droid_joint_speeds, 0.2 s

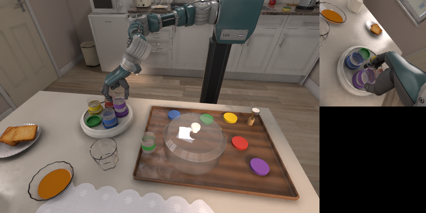R joints 72 68 -72 87 46 -91 88, 557 -499 120, -1 -2 -100, 32 -95 1, 45, tips 15 16 125, 24 75 125, 7 77 125, -11 43 56, -22 42 51. Torso joints 602. Base. Camera 1086 -240 529, -76 -12 -63, -14 99 -2

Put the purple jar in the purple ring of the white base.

[-0.01, -0.01, -0.01, -0.03, 0.00, 0.00, -0.02, 0.68, 0.000, 0.000, 0.000, 0.000, 0.000, 0.000, 0.000, 0.000, 0.000, 0.000, 0.000, 0.000, 0.000, 0.000, 0.000, 0.000, 0.000, 0.000, 0.00]
